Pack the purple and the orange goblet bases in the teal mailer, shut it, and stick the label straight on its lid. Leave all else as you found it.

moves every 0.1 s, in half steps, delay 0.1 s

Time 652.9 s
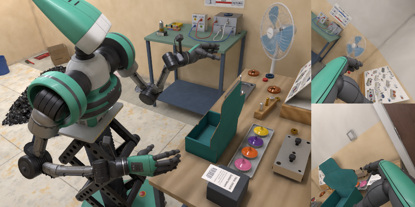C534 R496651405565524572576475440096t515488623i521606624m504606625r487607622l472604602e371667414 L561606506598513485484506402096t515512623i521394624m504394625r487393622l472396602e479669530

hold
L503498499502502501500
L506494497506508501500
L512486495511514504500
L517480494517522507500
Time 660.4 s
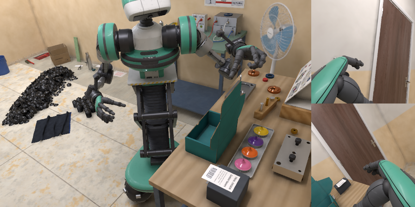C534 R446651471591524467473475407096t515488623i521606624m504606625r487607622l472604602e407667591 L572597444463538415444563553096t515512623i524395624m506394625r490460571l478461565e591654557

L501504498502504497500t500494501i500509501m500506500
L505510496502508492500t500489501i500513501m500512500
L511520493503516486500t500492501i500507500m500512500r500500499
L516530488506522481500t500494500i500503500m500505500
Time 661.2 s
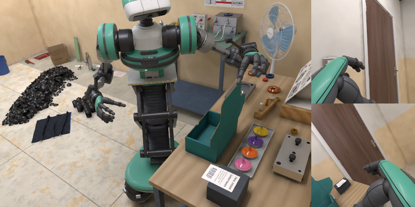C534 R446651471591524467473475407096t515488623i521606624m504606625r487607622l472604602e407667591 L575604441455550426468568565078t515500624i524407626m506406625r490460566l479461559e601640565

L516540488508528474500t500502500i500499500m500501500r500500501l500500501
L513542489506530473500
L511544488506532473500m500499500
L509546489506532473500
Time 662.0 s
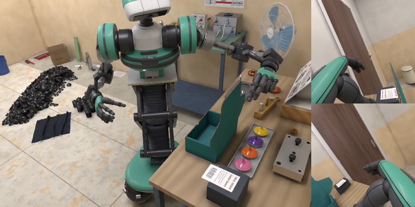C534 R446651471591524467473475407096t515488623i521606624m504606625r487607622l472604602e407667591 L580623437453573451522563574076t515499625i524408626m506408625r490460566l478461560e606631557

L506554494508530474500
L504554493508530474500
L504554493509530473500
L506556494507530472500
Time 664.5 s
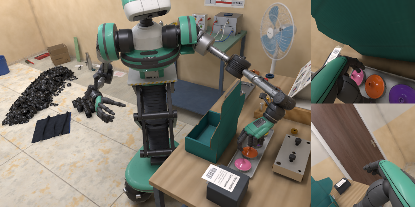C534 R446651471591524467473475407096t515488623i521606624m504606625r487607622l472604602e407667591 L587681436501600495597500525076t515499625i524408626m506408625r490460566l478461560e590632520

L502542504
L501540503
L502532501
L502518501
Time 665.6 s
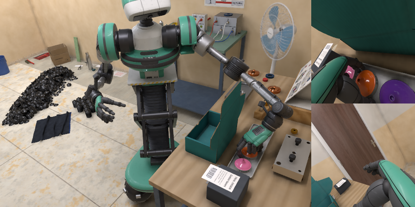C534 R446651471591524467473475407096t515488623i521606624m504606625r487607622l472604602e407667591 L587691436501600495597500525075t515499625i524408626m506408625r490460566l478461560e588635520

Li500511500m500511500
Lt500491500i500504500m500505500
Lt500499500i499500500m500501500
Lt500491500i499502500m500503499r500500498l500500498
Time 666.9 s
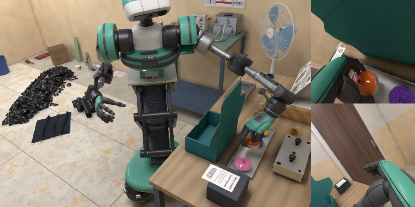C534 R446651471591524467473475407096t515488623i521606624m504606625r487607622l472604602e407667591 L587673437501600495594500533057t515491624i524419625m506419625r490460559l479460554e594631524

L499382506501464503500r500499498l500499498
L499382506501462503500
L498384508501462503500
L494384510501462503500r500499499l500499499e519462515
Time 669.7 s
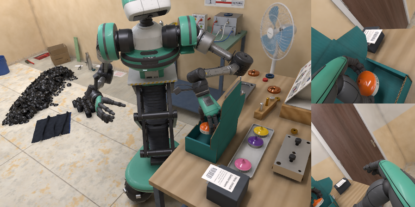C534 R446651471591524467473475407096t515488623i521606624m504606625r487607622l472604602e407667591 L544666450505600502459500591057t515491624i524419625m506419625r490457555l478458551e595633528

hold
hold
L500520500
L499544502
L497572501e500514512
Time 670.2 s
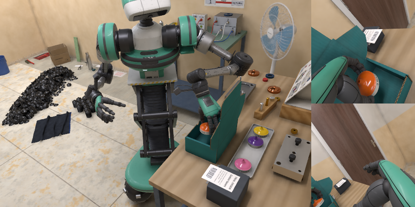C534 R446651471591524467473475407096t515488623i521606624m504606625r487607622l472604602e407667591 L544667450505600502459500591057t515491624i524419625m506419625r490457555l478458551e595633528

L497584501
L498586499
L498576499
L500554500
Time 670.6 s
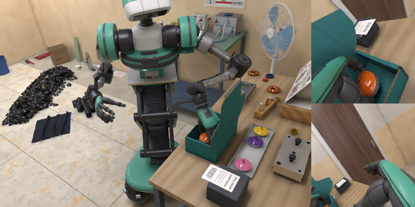C534 R446651471591524467473475407096t515488623i521606624m504606625r487607622l472604602e407667591 L544683451505600503459500591057t515491624i524419625m506419625r490457555l478458551e594637530

L499536502
L500516500t500483499
hold
L500498500
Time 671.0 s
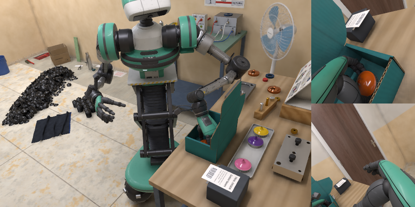C534 R446651471591524467473475407096t515488623i521606624m504606625r487607622l472604602e407667591 L544692451505600502459500591057t515491624i524419625m506419625r490457555l478458551e593640531

hold
hold
Lt500491500i499504500m500505500
Lt501500500i500500501m500501500
Lt500501500i500499500m500499500
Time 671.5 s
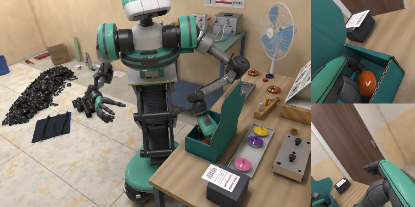C534 R446651471591524467473475407096t515488623i521606624m504606625r487607622l472604602e407667591 L544691451505600502459500591058t515491625i524419625m506419625r490457555l478458551e593640531

Lt500501500i500498500m500498500
Lt500501500m500498500
Lt500502500i500497500m500497500
Lt500507500i500491500m500491500r500502504l500501503
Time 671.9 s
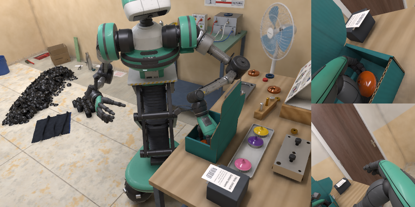C534 R446651471591524467473475407096t515488623i521606624m504606625r487607622l472604602e407667591 L544691451505600502459500591062t515494625i524417625m506416625r490457555l478458551e593640531

Lt500506500m500492500
Lt500503500r500502507l501502506
Lr500500504l501501504
L500490500r500500504l500500503
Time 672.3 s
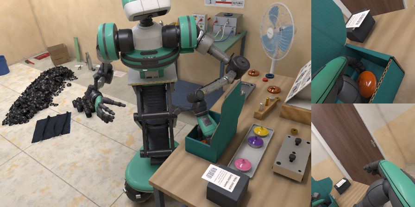C534 R446651471591524467473475407096t515488623i521606624m504606625r487607622l472604602e407667591 L544691451505600502459500591076t515500625i524408626m506408625r490459560l478460554e593640531

L500470500l500500502
L500444500r500500502
L500420500r500500502
L500404500l501500501e509470484
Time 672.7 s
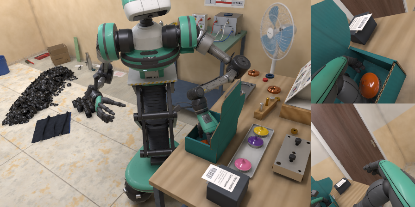C534 R446651471591524467473475407096t515488623i521606624m504606625r487607622l472604602e407667591 L544686450505600502459500591076t515499625i524408625m506408625r490459564l478460558e594638531

L500396500r500501501e508466482
L496394500501504503500r500501501
L487392502499508506500
L482392504499514511500l500501501
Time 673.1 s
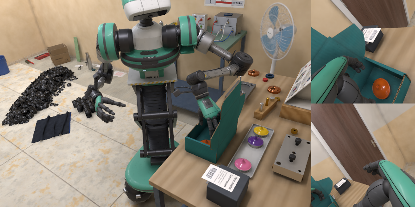C534 R446651471591524467473475407096t515488623i521606624m504606625r487607622l472604602e407667591 L543666450504600502460500591076t515499625i524408625m506408625r490460566l479460559e595632528

L477390503499518511500
L476390502498520512500
L473390503498520512500
L476390502498522512500e494468474
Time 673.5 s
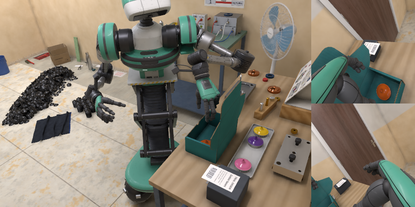C534 R446651471591524467473475407096t515488623i521606624m504606625r487607622l472604602e407667591 L539644451497600500470499595076t515499625i524408625m506408625r490460566l478461560e595627524

L480390503498522512500
L492390502495526513500
L510394503495530513500
L535406504494534510500
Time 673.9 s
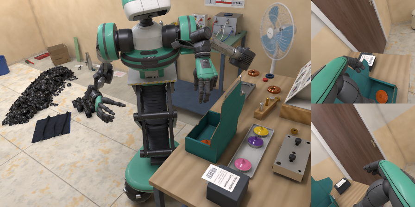C534 R446651471591524467473475407096t515488623i521606624m504606625r487607622l472604602e407667591 L534621452488599499486499599076t515499625i524408625m506408625r490460566l478461560e594621519

L560426504496538507500
L583450503495538504500
L602474503495536502500
L611498503494536499500
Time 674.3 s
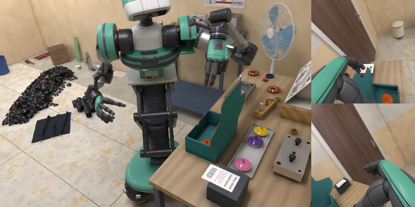C534 R446651471591524467473475407096t515488623i521606624m504606625r487607622l472604602e407667591 L545605452482598499511503599076t515499625i524408625m506408625r490460566l478461560e598617523

L611516503493536496500
L606532503494536494500
L598548502493536492500
L586564503493536489500
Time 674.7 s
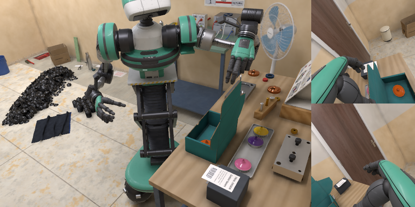C534 R446651471591524467473475407096t515488623i521606624m504606625r487607622l472604602e407667591 L567607453484599499536507593076t515499625i524408625m506408625r490460566l478461560e604617535

L575576501491536488500
L564586502492536486500
L555596501492536486500
L543604501490536485500
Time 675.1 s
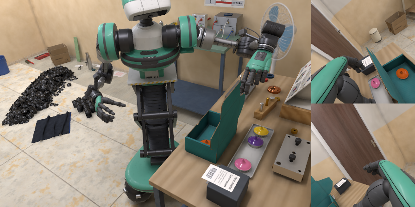C534 R446651471591524467473475407096t515488623i521606624m504606625r487607622l472604602e407667591 L583622453491599496558509581076t515499625i524408625m506408625r490460566l478461560e607619544

L534608501490534485500e500524525
L528608500490532485500
L528608500490530485500
L525610500492530486500
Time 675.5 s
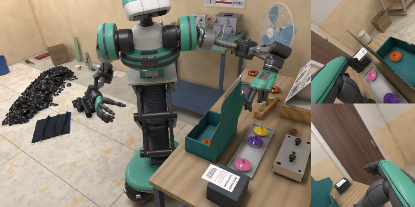C534 R446651471591524467473475407096t515488623i521606624m504606625r487607622l472604602e407667591 L591643453499600490576507565076t515499625i524408625m506408625r490460566l478461560e607624549

L525610500492530486500
L523606499492528486500
L519600499493522489500
L512584500495516493500
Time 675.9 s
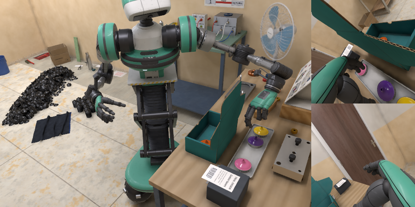C534 R446651471591524467473475407096t515488623i521606624m504606625r487607622l472604602e407667591 L597665453506599484588502547076t515499625i524408625m506408625r490460566l478461560e604632549

L504560500498508496500
L502534501
L500514500
hold
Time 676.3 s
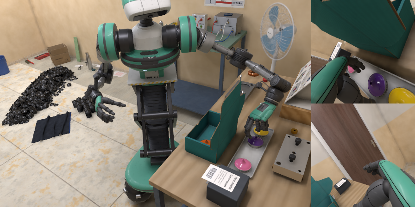C534 R446651471591524467473475407096t515488623i521606624m504606625r487607622l472604602e407667591 L598679452508598481591500541076t515499625i524408625m506408625r490460566l478461560e602636549

hold
hold
hold
L500514500
L501530498
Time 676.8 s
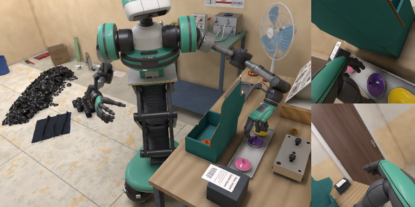C534 R446651471591524467473475407096t515488623i521606624m504606625r487607622l472604602e407667591 L598679452508598481591500541076t515499625i524408625m506408625r490460566l478461560e602636549

L499544497
L501544498
L500540500
L500532500
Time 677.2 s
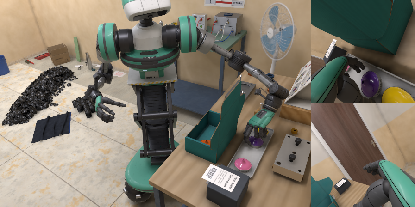C534 R446651471591524467473475407096t515488623i521606624m504606625r487607622l472604602e407667591 L598688452508598481591500541076t515499625i524408625m506408625r490460566l478461560e600639548

hold
L500506500
L500500500
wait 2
Lt500496500i500505500m500506500
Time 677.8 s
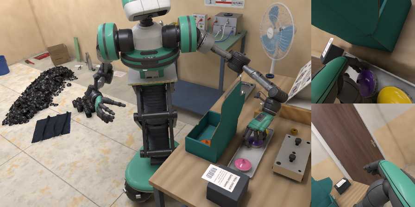C534 R446651471591524467473475407096t515488623i521606624m504606625r487607622l472604602e407667591 L598691452508598481591500541076t515499625i524408625m506408625r490460566l478461560e599641548

Lt500490500i500511500m500511500
Lt500489500i500512500m500512500
Lt500490500i500505500m500505500
Lt500499500i499500500m500501500
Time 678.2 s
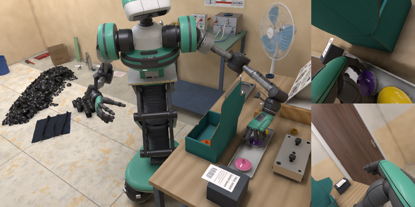C534 R446651471591524467473475407096t515488623i521606624m504606625r487607622l472604602e407667591 L598691452508598481591500541060t515492625i524417626m506417626r490460566l478461560e599641548

Lt500493500i499503500m500503499r500500498l501499498
Lt501486499i499507499m500507498r500500497
Lt501483498i500509499m500508498l501499497
L500488500t501482498i500510499m500509498r500500497l501500497
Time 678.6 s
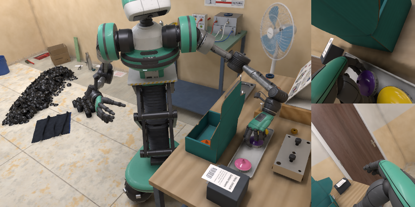C534 R446651471591524467473475407096t515488623i521606624m504606625r487607622l472604602e407667591 L598691452508598481591500541059t515491625i523417625m506418625r490460564l479461558e599641548

L500470500m500510498r500500497
L500444500m500510499r500500497l500500498
L498422499r500500497l500500498e519468504
L497406498
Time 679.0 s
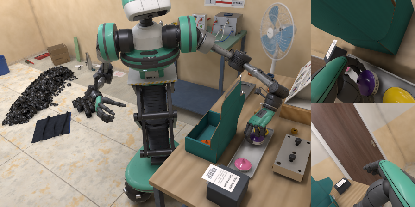C534 R446651471591524467473475407096t515488623i521606624m504606625r487607622l472604602e407667591 L598684452508598481591500541057t516490624i524418625m506418625r490460561l479460555e600639549

L493396496r500499497l500499498
L492390493
L491388492500498500500
L491388492t500482498r500499498l500499498
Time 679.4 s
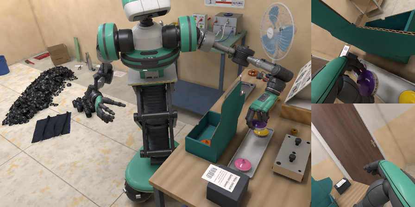C534 R446651471591524467473475407096t515488623i521606624m504606625r487607622l472604602e407667591 L597663451508598481591500541057t516490624i524418625m506419625r490459558l478459553e604632547

L490388494
L490388494501500498500
L487388495r499498499
L480388498
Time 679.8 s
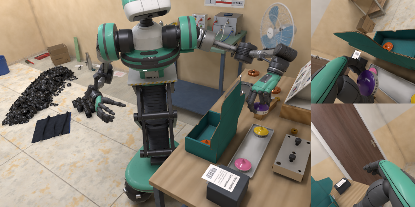C534 R446651471591524467473475407096t515488623i521606624m504606625r487607622l472604602e407667591 L595640450509598481591500542057t515490624i524418625m506419625r490459556l478459551e604626542

L471392502500498500500
L458398509
L444406517500498500500
L430424527
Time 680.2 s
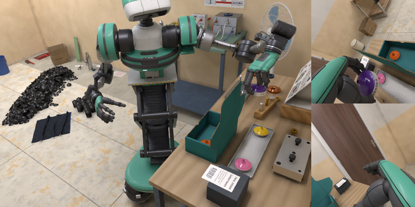C534 R446651471591524467473475407096t515488623i521606624m504606625r487607622l472604602e407667591 L588619451509598481590500543057t515490624i524418625m506419625r489457556l478459551e603620534

L415448537500498500500
L406476543e505502512
L404502547501498503500e510506527
L409530547501498503500e512514536
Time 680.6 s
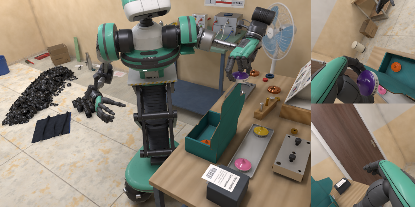C534 R446651471591524467473475407096t515488623i521606624m504606625r487607622l472604602e407667591 L571610458510598481590499544057t515490624i524418625m506419625r489457556l478459551e603618532

L422558545
L442582538
L463598529
L481606521e504538562
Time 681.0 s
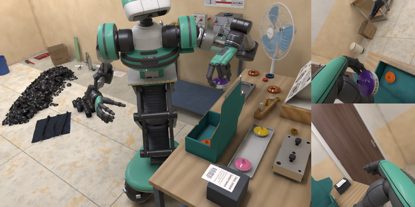C534 R446651471591524467473475407096t515488623i521606624m504606625r487607622l472604602e407667591 L556622467510598482589499545057t515490624i524418625m506419625r489457556l478459551e606622542

L493610517499498502500e492554555
L500612512
L506612510
L506608510
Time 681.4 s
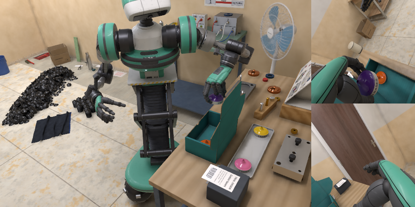C534 R446651471591524467473475407096t515488623i521606624m504606625r487607622l472604602e407667591 L555644469509598481589500545057t515490624i524418625m506419625r489457556l478459551e605632554

L506598510
L505580507
L504556505
L501532503
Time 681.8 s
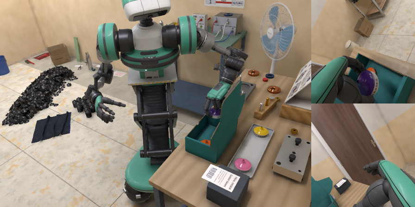C534 R446651471591524467473475407096t515488623i521606624m504606625r487607622l472604602e407667591 L556663471509598481589500545057t515490624i524418625m506419625r489457556l478459551e601641562

L499514502
hold
hold
L500498500
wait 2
